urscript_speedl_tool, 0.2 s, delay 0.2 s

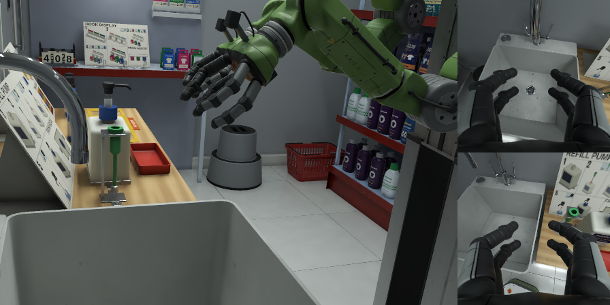R -47 193 1025, -65 64 -40, -52 0 85, 48, tips 18 -33 147, 18 32 147, -18 32 147, -18 -32 147. L -28 170 759, -66 67 -34, -46 -1 89, 54, tips 18 35 147, 18 -35 147, -18 -35 147, -18 35 147. Base. Camera 490, 3 31 95, 100 -8 0

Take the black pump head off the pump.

speedl(in_tool([-0.001, 0.006, 0.000, 0.01, 0.00, 0.01]), a=5) # right
rq_move(158) # right
set_thumb([0.000, 0.000, 0.000]) # right
set_index([0.000, 0.000, 0.000]) # right
set_middle([0.000, 0.000, 0.000]) # right
set_ring([0.000, 0.000, 0.000]) # right
speedl(in_tool([0.000, 0.005, 0.000, 0.01, 0.00, 0.01]), a=5) # left
rq_move(147) # left
set_thumb([0.000, 0.000, 0.000]) # left
set_index([0.000, 0.000, 0.000]) # left
set_middle([0.000, 0.000, 0.000]) # left
set_ring([0.000, 0.000, 0.000]) # left
set_base([0.064, -0.225, -0.02])
